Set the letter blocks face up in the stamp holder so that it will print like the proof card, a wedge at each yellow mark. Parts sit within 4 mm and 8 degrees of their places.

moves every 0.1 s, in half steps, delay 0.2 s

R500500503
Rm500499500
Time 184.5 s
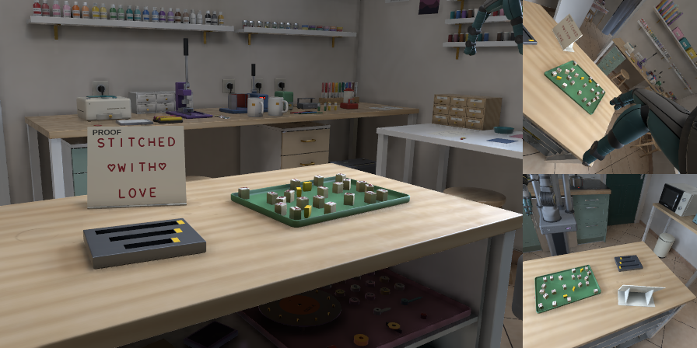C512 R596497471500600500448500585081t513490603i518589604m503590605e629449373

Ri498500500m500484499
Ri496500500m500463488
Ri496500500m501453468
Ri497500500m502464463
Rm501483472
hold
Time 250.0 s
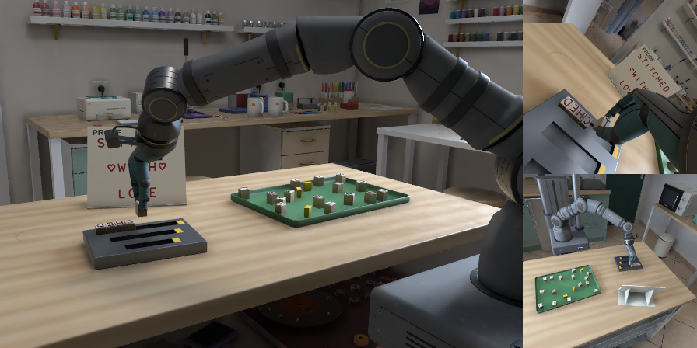C512 R449562460496600498456500590007t513525604i513552605m506538552e540497423

R500514500
R500514500
R501512501
R501512501
R500510500
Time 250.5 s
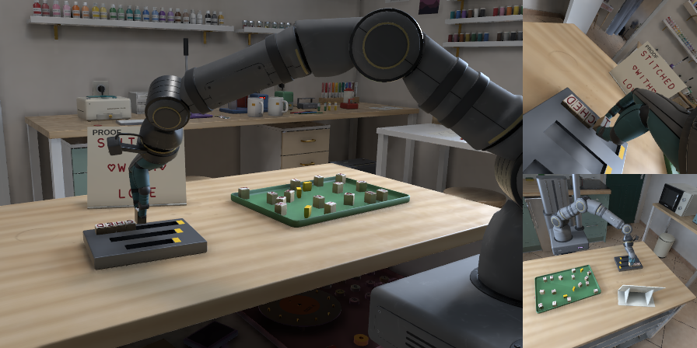C512 R449565460495600497456500590007t513525604i513552605m506538552e539497423

R500510500
R499510501
R499510501
R499510501
R499508499
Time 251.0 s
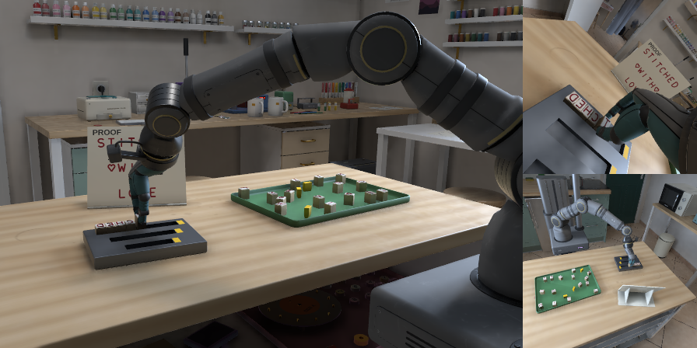C512 R448568460495600497456500590007t513525604i513552605m506538552e539498423

R500504500
hold
hold
R501500501t501511497i501490497
Rt501504499i501496499
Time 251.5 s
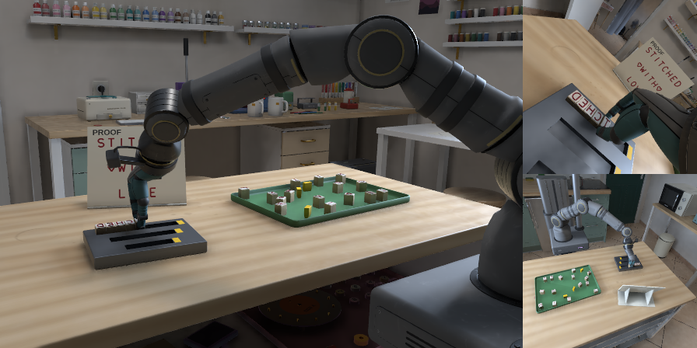C512 R448570460495600497456500590007t513525604i513552605m506538552e538499423

Rt500499500i500501500
Rt500499500i500501500
R501490501t500498500i500502500
R503476500t500498500i500502500
R510456504500502500500t500495500i500505500m500500501
R523444508500508500500t500496500m500499505
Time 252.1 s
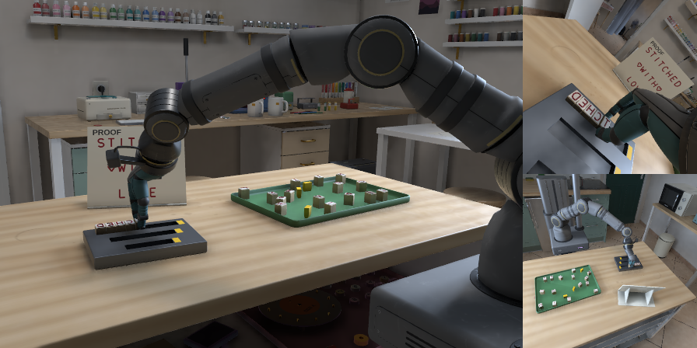C512 R448569460495600497455500590011t513523604i513555606m506538552e538499423

R554454519500520500500t500498500
R585474531500532497500m500500505
R612492540500542497500m499500505
R626500546500548497500m499500505
R632504549500550497500m500500502e552454495
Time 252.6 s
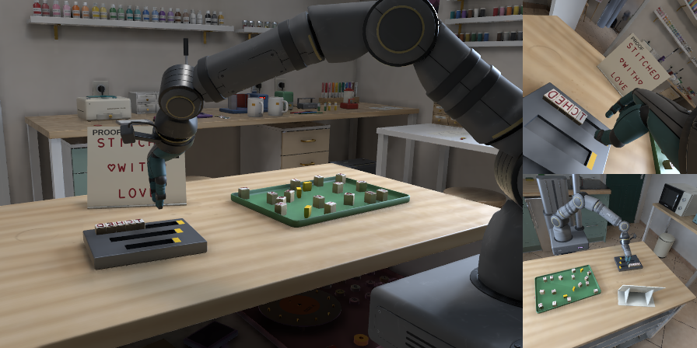C512 R458561463495600498467500594016t513519604i513559606m506537558e543492422

R633504547500552497500m500500502e551460500
R633504547501552496500
R633504547500552494500
R633504547499552496500
R632504549499552496500
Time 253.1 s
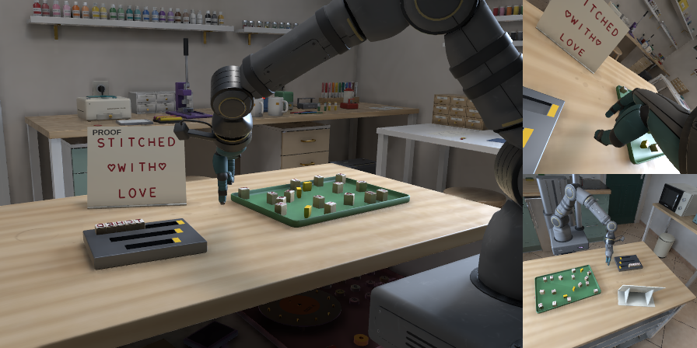C512 R486562473496600500504500600016t513519604i513560606m505536562e555482420

R632504549500552497500
R632504549499550496500
R633504547499550496500
R629504546499550496500
R611504539500544497500
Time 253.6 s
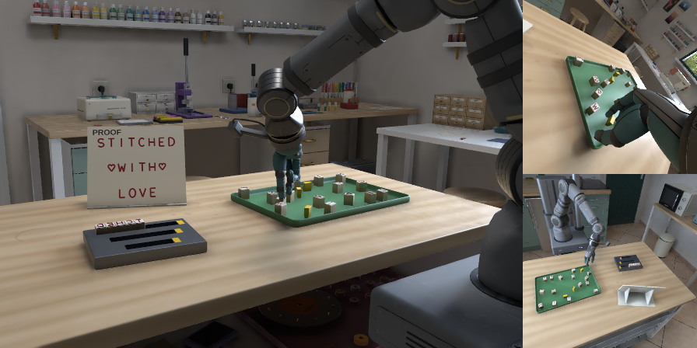C512 R514563484498600500541501591016t513519604i513560606m505536562e564477421

R586504532499534499500
R560502522499522499500
R540500514499514499500
R523500508500508500500
R511500506
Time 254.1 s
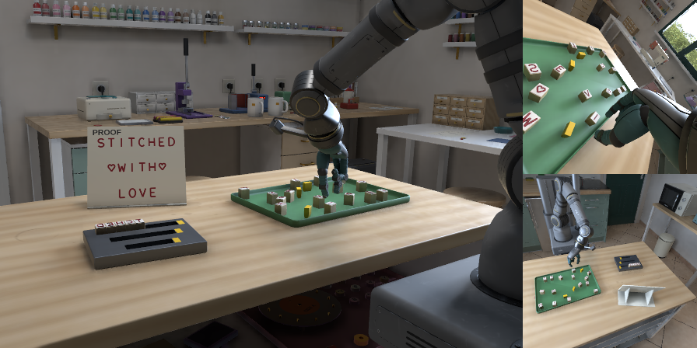C512 R535564491499600500564501577016t513519604i513560606m505536562e569475423

R504500504500502500500
hold
hold
R497504509
R493510516
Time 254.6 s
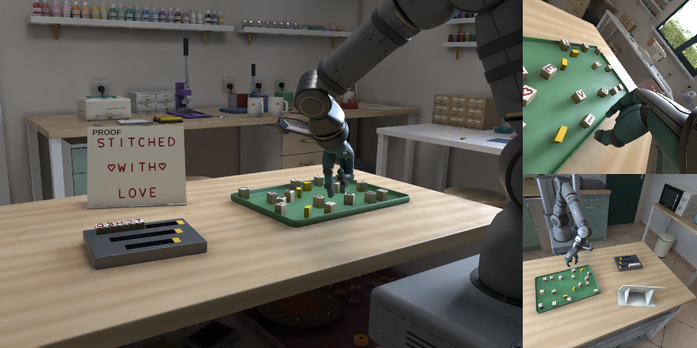C512 R537564491499600500566501575016t513519604i513560606m505536562e569475423

R489520520
R489528520
R492530514
R496528507
R500520503
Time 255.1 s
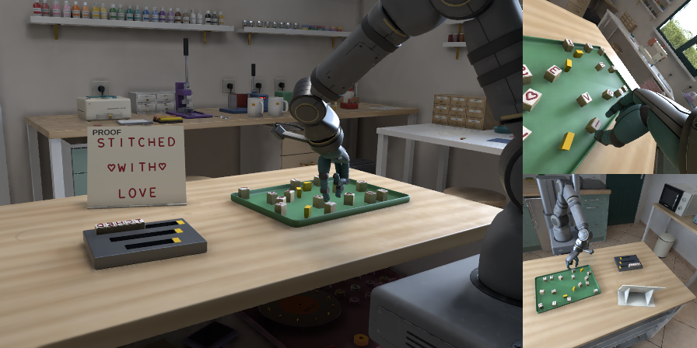C512 R535567495499600500566501575016t513519604i513560606m505536562e566477425

R501514501
R501508501
hold
hold
hold
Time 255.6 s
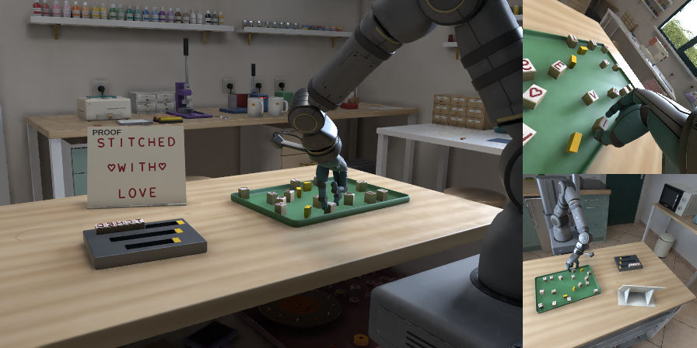C512 R535571495499600500566501575016t513519604i513560606m505536562e563479426

R500500500t500503500i500496500
R500502500t500505500i500494500
Ri500494500
Rt500504500i500494500
Rt500504500i501494500
R501498501t500502500i500496499
R501488501t500507498i501492497m500500498
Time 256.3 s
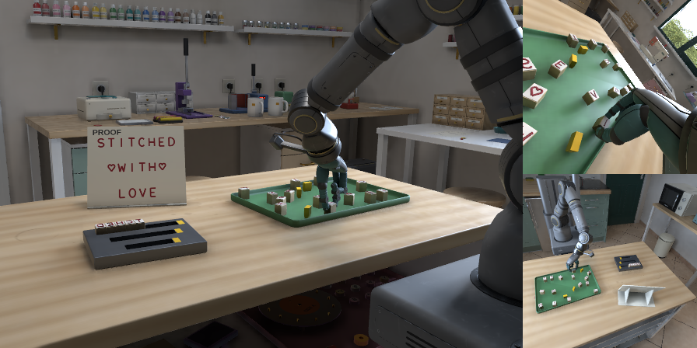C512 R534571495499600500566501575009t513523604i513554606m505536562e563479426

R501474501t501513496i502487495m500500497
R500452500t501514495
R491434497500496500500t501515496i502487496m500500497
R466432486500486500500m500500497
R435442475500474500500
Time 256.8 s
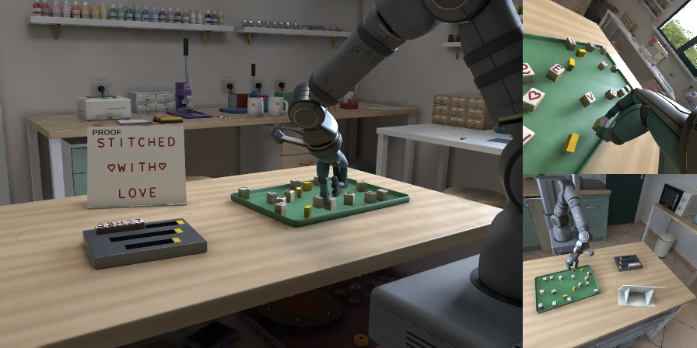C512 R535567495499600500566501575007t513524604i513552605m505537560e565478426

R405468462500462500500i502486495m500500497
R388488457500454500500
R380502451500448500500
R377506451500448500500m500500498
R377508451500448500500
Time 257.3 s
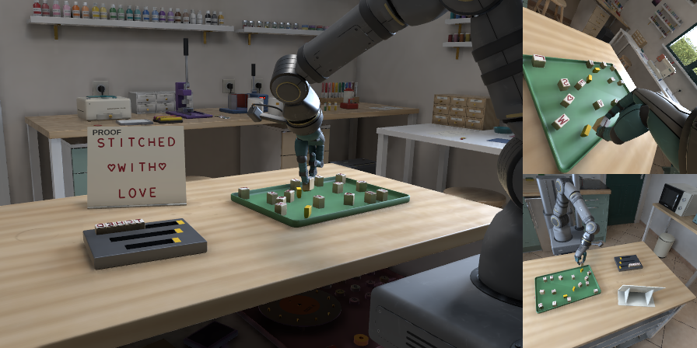C512 R520557489499600500550501587007t513525604i513552605m505537556e566476423

R377508451500448500500
R378508450500448500500m500501498
R378506450499448501500
R377506448499448501500
R377508451499448501500
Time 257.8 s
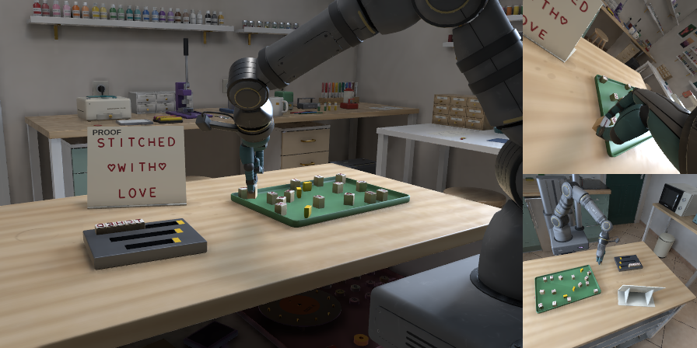C512 R493559478501600500513500599007t513525605i513552605m505537554e558481421

R377508451500448503500
R381506453500450503500
R397504460500456503500
R421504469500466500500
R446502481500476500500
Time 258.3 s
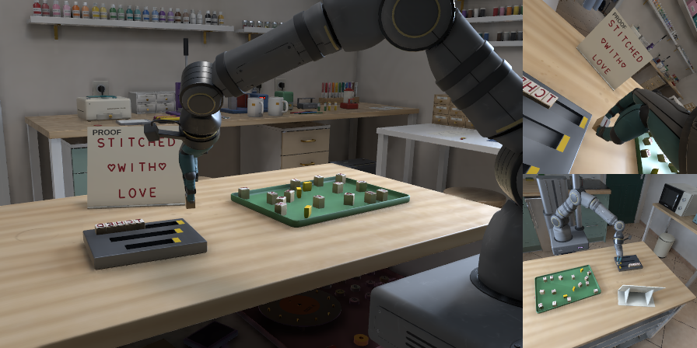C512 R466561467500600499474501597008t513525605i513552605m505538553e547488422

R466500489500486503500
R480500494500492503500
R490500496
R496500499
R500498500500498500500
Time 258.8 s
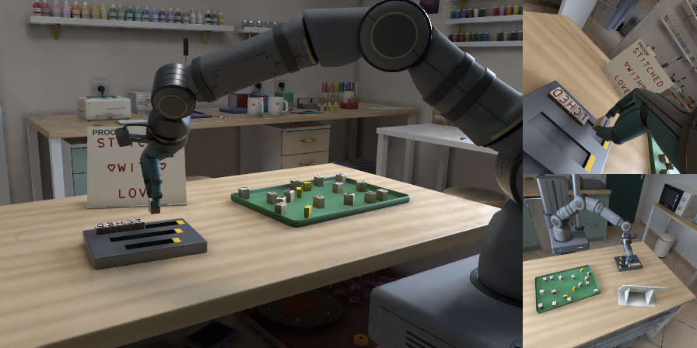C512 R454561462500600500458500591008t513525605i513552605m505538553e542494423

hold
hold
hold
R500502503497500503500
R500506503496500507500
R500510503494500509500
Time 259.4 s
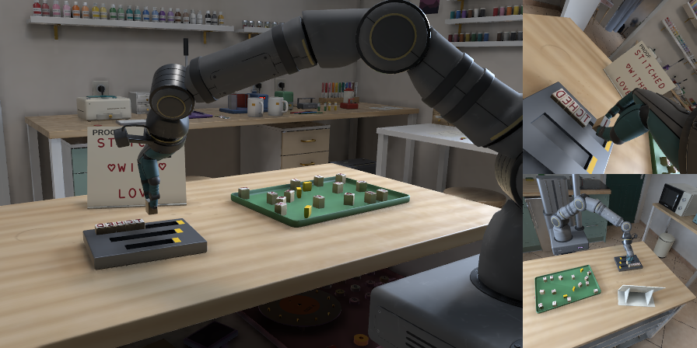C512 R453561462500600500456500590008t513525605i513552605m505538553e541495423

R500512503
R499514501
R499514501
R500512500
R500512500
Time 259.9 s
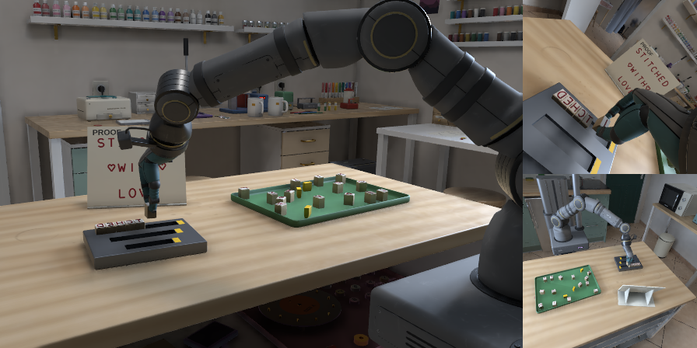C512 R453564462496600497456501590008t513525605i513552605m505538553e542494424

R500512500
R500512500
R501512501
R501510501
R500512500
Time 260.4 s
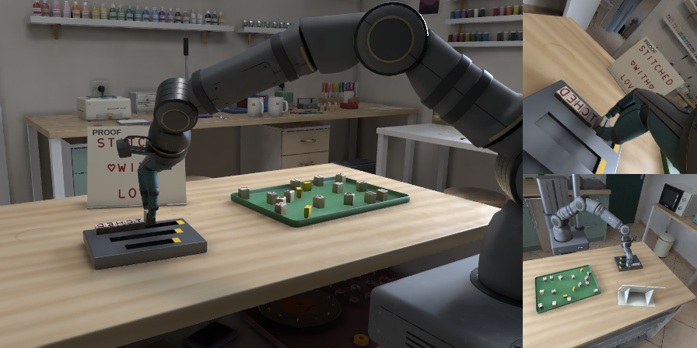C512 R452566462496600497456501590008t513525605i513552605m505538553e541495424

R500510500
R499510499
R500506500
hold
hold
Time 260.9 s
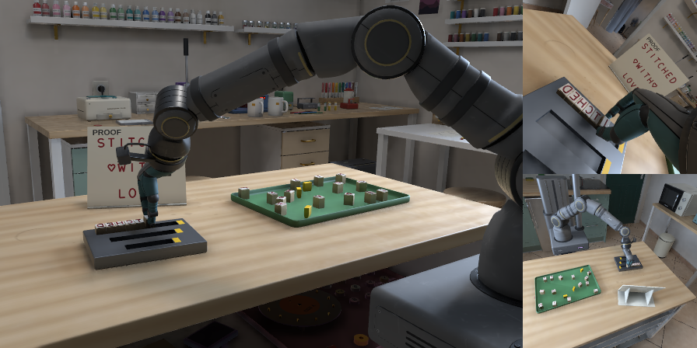C512 R452569462496600497456501590008t513525604i513552605m505538553e540496423

hold
R501500501t502510497i502490497
Rt500503499i500497499
Rt500499500i500501500
Rt500499500i500501500
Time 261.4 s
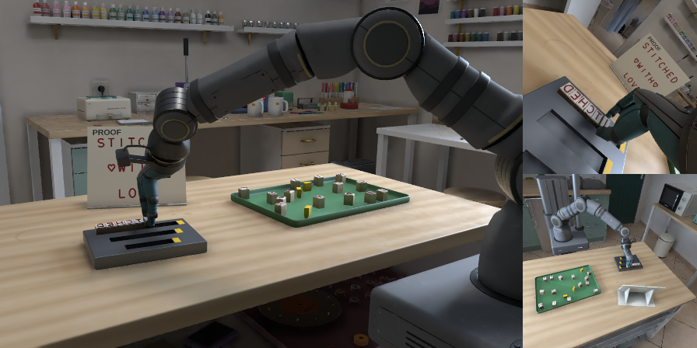C512 R452570462496600497456501590008t513525604i513552606m505538553e540497423

R501490501t500498500i500502500
R501476501501502501500t500498500i500502500
R509456506501504501500t500494500i500506500m500500502
R521444515500508500500t500496500i500505500m500499504
R551456534501518499500t500498500m500500505
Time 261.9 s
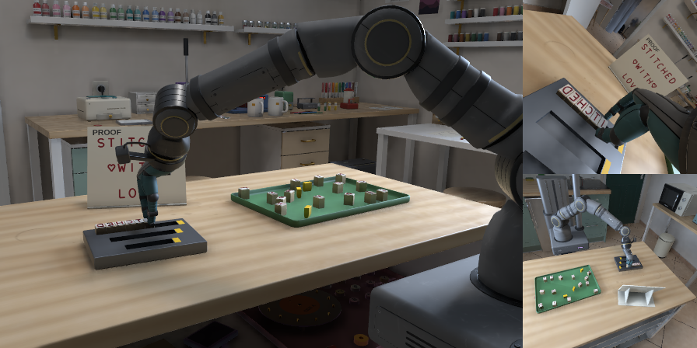C512 R452568462496600497457501590012t513522605i513556606m505538553e540496423

R581476552500530497500m500500505
R604494566500540497500m500500505
R616502576500546497500
R622504578500548497500m500499503
R624506580500548497500m500500502
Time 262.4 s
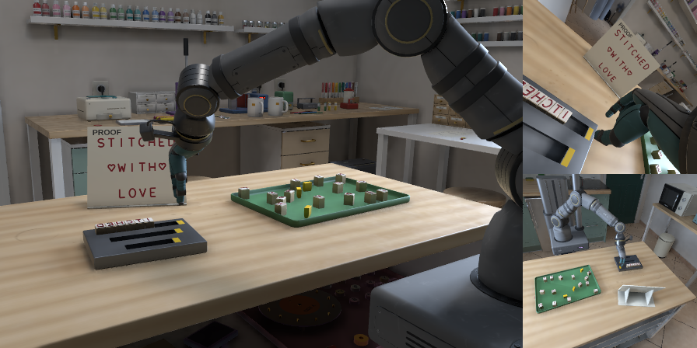C512 R466561471496600498474501597017t513519605i513560606m505537560e547489423

R624506580500546497500
R624506580500546497500m500500501
R622504578500548497500
R621504577500546497500
R604504566499540496500
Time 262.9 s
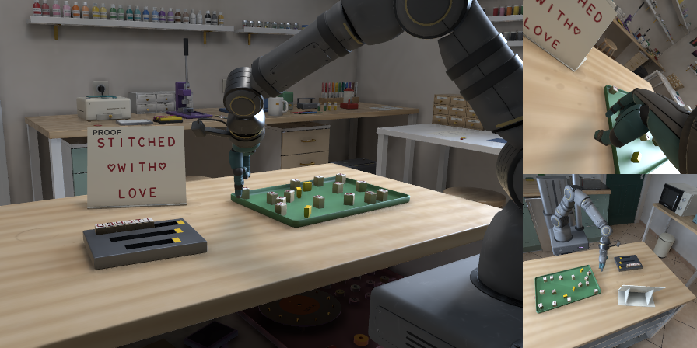C512 R492563488498600500510501600017t513519605i513560606m505537562e554483425

R582504553500532497500
R557502536500522497500
R535502524500514497500
R521500513
R511500508500504500500
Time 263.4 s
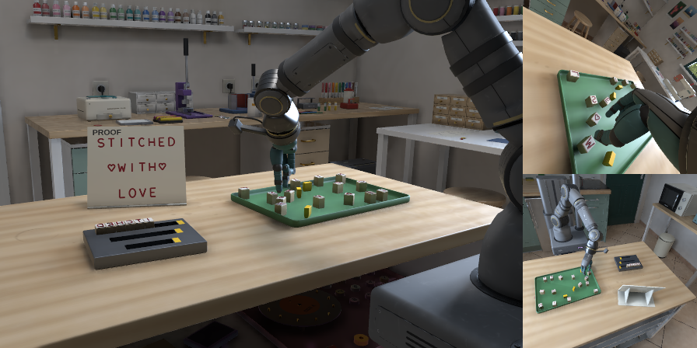C512 R511563500499600500534501594017t513519605i513560606m505536563e558482428

hold
hold
hold
R494504506
R489512511
R485520516
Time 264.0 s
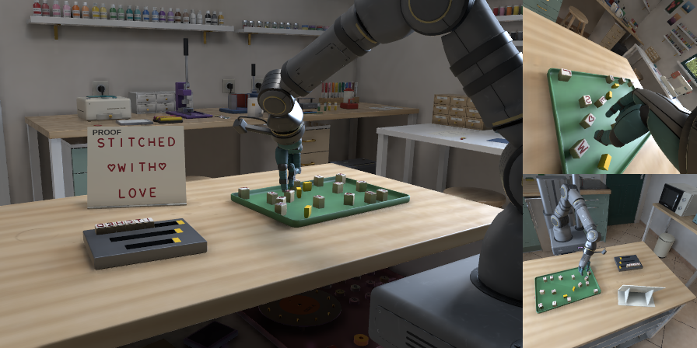C512 R513563501499600500537501593017t513519605i513560606m505536563e558482428

R485528516
R490530510
R494528506
R499520501
R501514501
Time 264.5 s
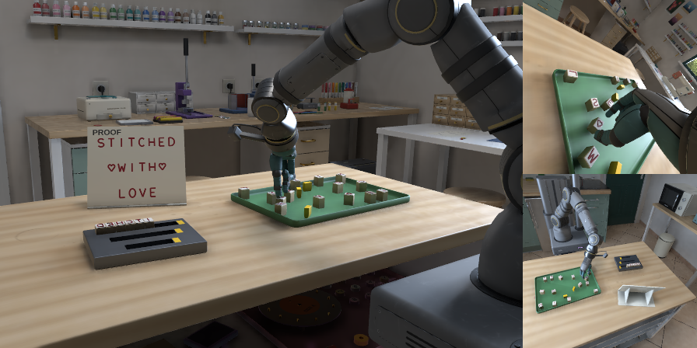C512 R510568504500600500537501593017t513519605i513560606m505536563e554485430

hold
R501504501
hold
hold
hold
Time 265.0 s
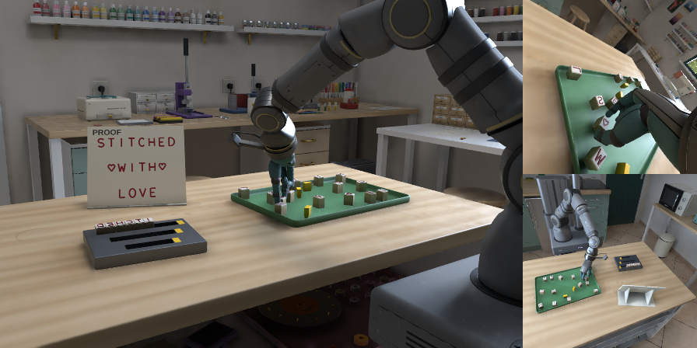C512 R510571504499600500537500593017t513519605i513560606m505536563e553486431

Rt500505500i500493500
hold
R501500501t500505500i500493500
Rt500505500i501493500
Rt500500499i500497499
Rt500505498i501493497m500500499
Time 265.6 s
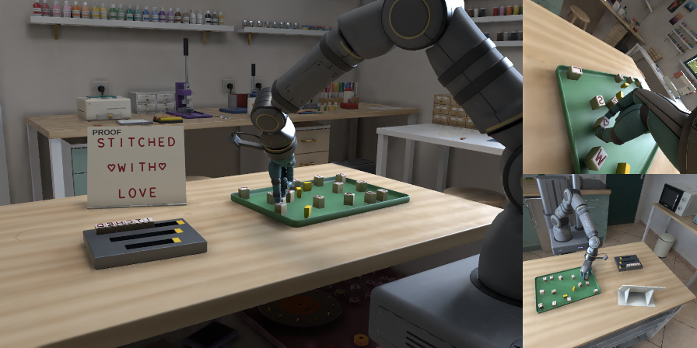C512 R510571504499600500537500593009t513523605i513554606m505536563e553486431

R500490500t501511497i502489496m500500497
R500478500t501515496i502487496
R500454500m500500497
R496436496500498500500m500500497
R474432478500490500500i502487495
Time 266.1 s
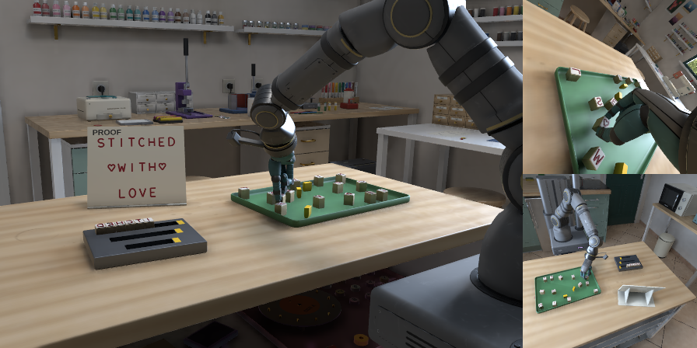C512 R510569504500600500537500593007t513524604i513552605m506537560e553486431

R449440455500482500500t502513496m500500497
R425462434500474500500
R409484421500468500500
R400500413500464500500m500500498
R399508411500462500500
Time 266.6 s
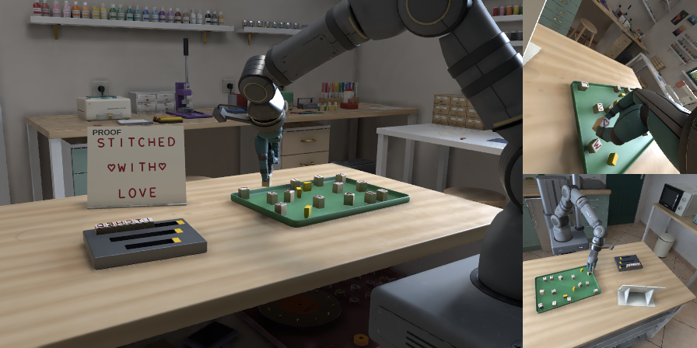C512 R501557496499600500526500596007t513524604i513551605m506537556e557482427

R399508412500464500500
R399508412500464500500m500501498
R399506412499464501500
R398506410499462501500
R398506410499462501500
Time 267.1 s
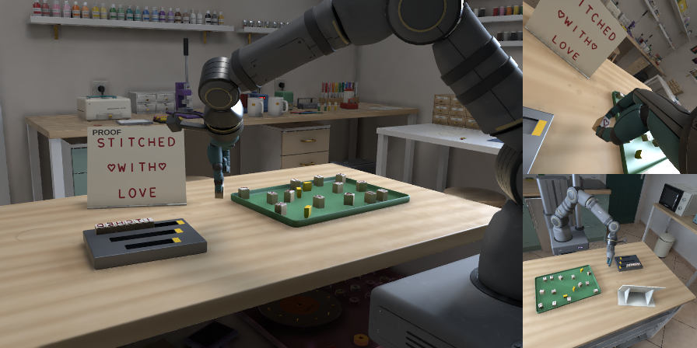C512 R479559476500600500499500600008t513524604i513551605m506537554e551485423

R399508412500464500500
R399508412500464500500
R402506414499464501500
R416506426499468501500
R433504442499474501500
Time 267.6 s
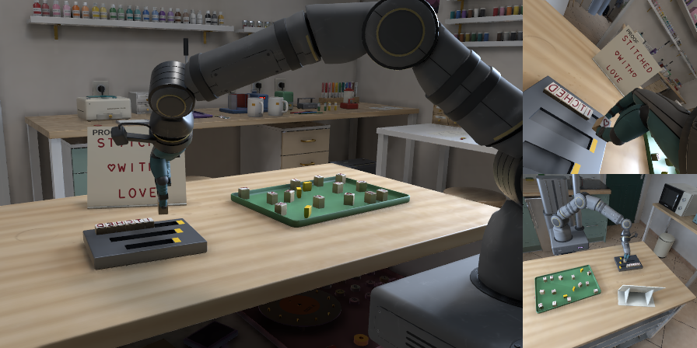C512 R456560457501600500472500596008t513524604i513551605m506538553e542493419

R455502461500484503500
R472500475501490501500
R484500487500494500500
R491500494
R496500499499498501500
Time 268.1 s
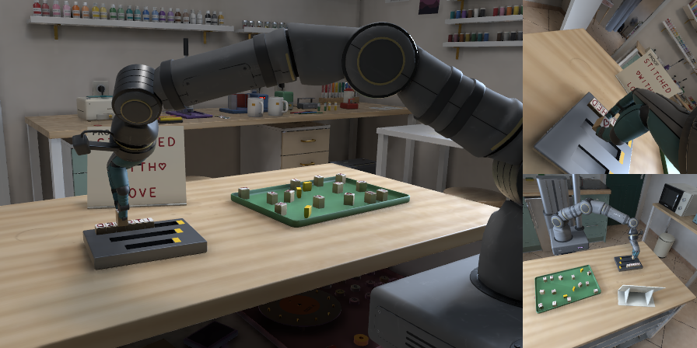C512 R444561446500600500458500591008t513524604i513551605m506538553e535502417

hold
hold
hold
hold
R501502504499500504500
R501508504496502507500
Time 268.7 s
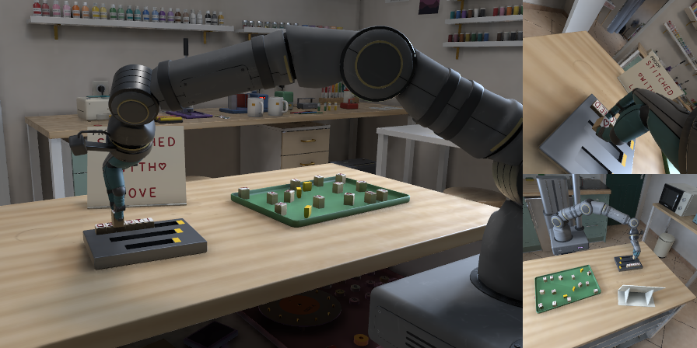C512 R443561445500600499456501590008t513524604i513551605m506538553e535503417

R500512506
R500514503
R499512501
R500512500
R500512500
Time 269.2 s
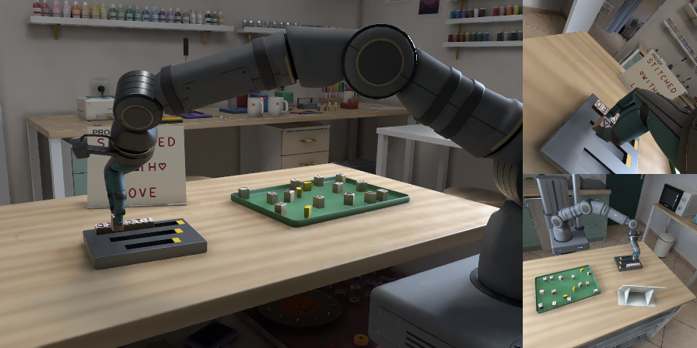C512 R443564446497600498457501590008t513524604i513551605m506538553e535502417

R500514500
R499514501
R499512501
R501508501
R501508501
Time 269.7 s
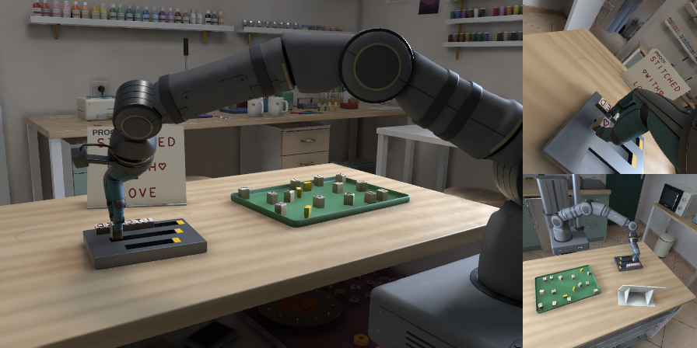C512 R442567446497600498457501590008t513524604i513551605m506538553e534503417

R500510500
R499510499
R499510499
hold
hold
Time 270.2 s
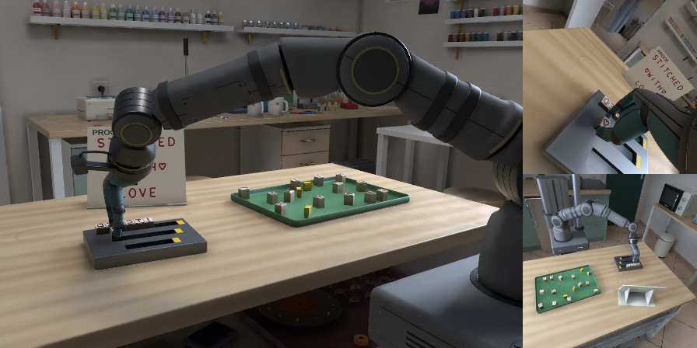C512 R442569446497600498457501590008t513524604i513552605m506538553e534504417

hold
Rt501512496i502488496
Rt500506499i501494499
R501500501t500499500i500501500
hold
Rt500498500i500501500
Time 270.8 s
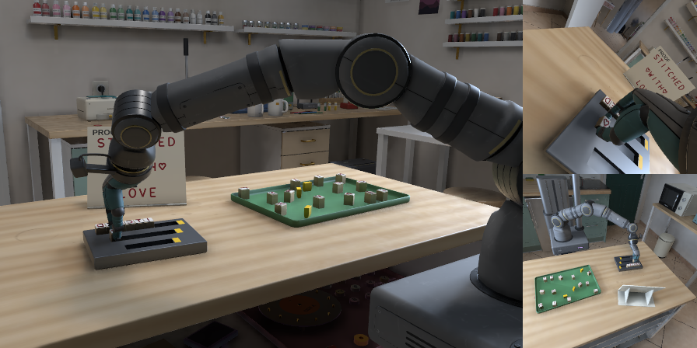C512 R442570445497600498457501590008t513524604i513553606m506538553e534505417

R501490501t500498500i500502500
R503476503t500497500i500503500
R507456507t500496500i500504500
R517444520500498500500t500498500i500504500m500499504
R544454546500496500500m500499506
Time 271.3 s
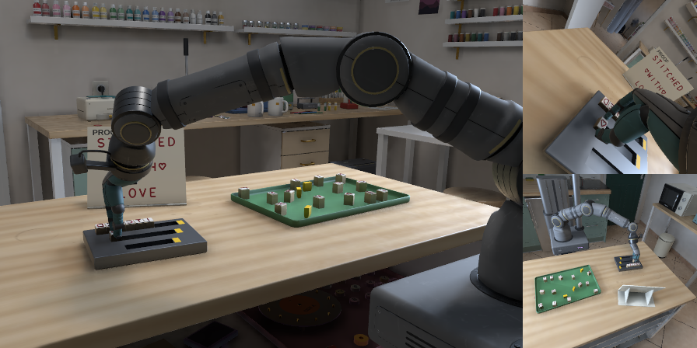C512 R442568445497600498457501590013t513521604i513556606m506538553e534504417

R571472576500492500500m500499506
R594490598500490500500m500500505
R605498610501490499500m500500504
R610502611501490499500m500500502
R610502611501490499500m499500502
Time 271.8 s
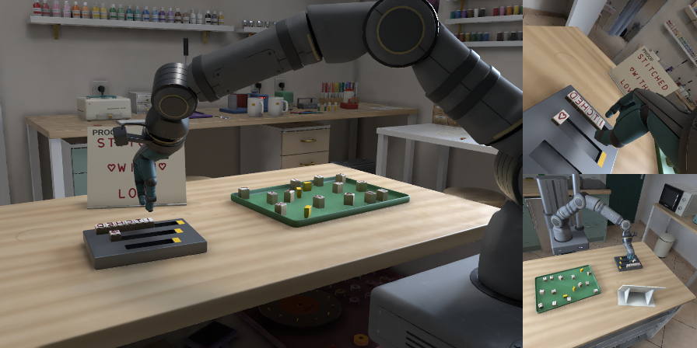C512 R454561459497600498453500588016t513519604i513559606m506537560e543493421

R610502614499490499500
R610502614499490499500m500500501
R611502615500490497500
R610504614501488499500
R610502614501488499500
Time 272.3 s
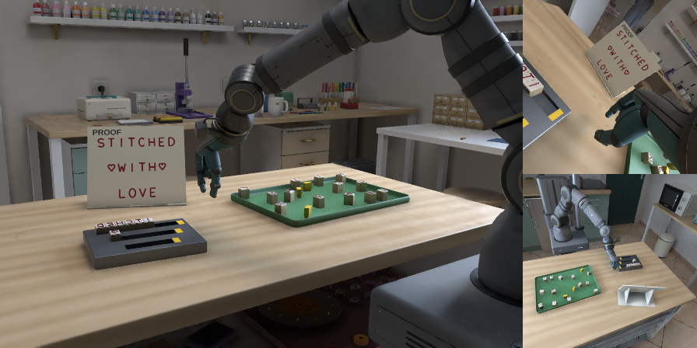C512 R478561483498600498446501584016t513519604i513559606m505536562e557482429

R610502614501490499500
R610502614501490499500
R610502614501490499500
R611502615500488500500e570516569
R611502615500488500500e573524572
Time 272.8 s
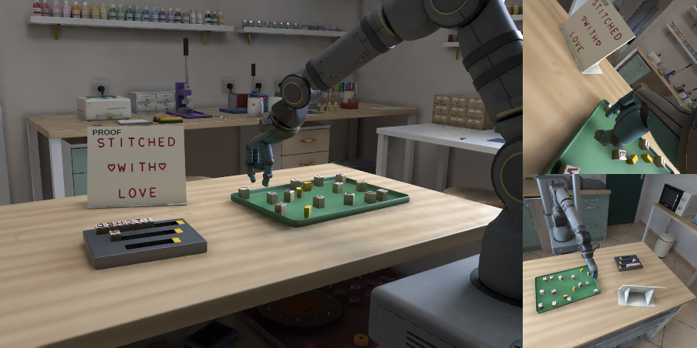C512 R501562508499600498439501580016t513519604i513559606m506536563e569480439

R611502615500490500500e573532572
R611502615501490499500
R611504615501490499500
R611504615501488499500
R610502614501488499500
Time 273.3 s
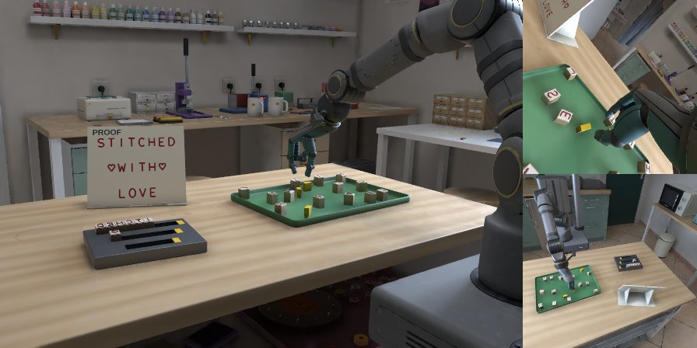C512 R525563532500600498433501574016t513519604i513559606m506536563e584486454

R607502611503490500500
R594502596503492500500
R575504575500494500500
R551502551500496500500
R530500532
